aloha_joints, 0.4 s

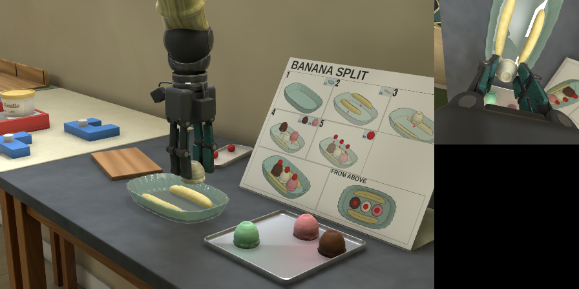R joints 142 5 20 118 -32 -31 124, 630 -91 105, 0 -1 -100, 99 13 0, 40. Torso joints 658. Base. Camera 61 -1048 467, 52 80 -28, 84 -55 -1
[2.483, 0.081, 0.341, 2.067, -0.566, -0.536, 2.169, 0.36, 0.658, 0.000, 0.000, 0.000]

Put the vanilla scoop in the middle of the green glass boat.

[2.451, 0.001, 0.403, 2.031, -0.530, -0.524, 2.226, 0.31, 0.658, 0.000, 0.000, 0.000]
